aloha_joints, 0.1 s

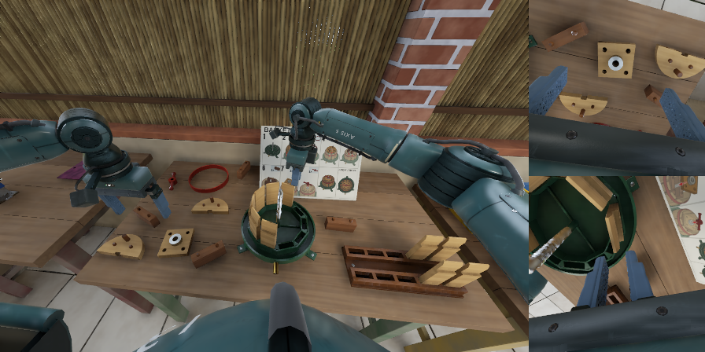R joints 86 14 -81 69 -97 96 -18, 542 -52 210, 0 -1 -100, 96 -29 0, 22. L joints 114 77 -110 123 96 -90 45, 359 329 235, 0 0 -100, 0 100 0, 110. Torso joints 437. Base. Camera 114 9 575, 76 7 -64, 9 -100 0
[1.989, 1.347, -1.920, 2.148, 1.680, -1.571, 0.785, 1.00, 1.495, 0.240, -1.422, 1.212, -1.690, 1.680, -0.314, 0.20, 0.437, 0.000, 0.000, 0.000]

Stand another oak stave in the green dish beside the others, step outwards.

[1.989, 1.347, -1.920, 2.149, 1.680, -1.572, 0.787, 1.00, 1.486, 0.413, -1.413, 1.394, -1.675, 1.692, -0.343, 0.26, 0.437, 0.000, 0.000, 0.000]
